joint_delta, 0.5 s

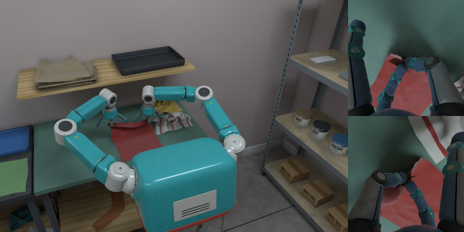R joints 119 26 -85 72 98 -84 -104, 555 6 896, 29 -3 -96, -95 10 -29, 0, tips 0 -8 120, 81 0 120, 0 6 119, -75 0 122. L joints 108 62 -77 94 -84 84 50, 566 216 916, 30 -3 -95, 95 -9 30, 0, tips 0 7 120, 75 0 122, 0 -6 120, -85 0 118. Torso joints 244. Base. Camera -824 368 1858, 78 -30 -55, -35 -94 0

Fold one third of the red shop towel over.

R473474490445477519467499t500511493i503500497m500486491r500500500 L475471490452478474475500t500489493i500500500m500516489r500500500 B500500500
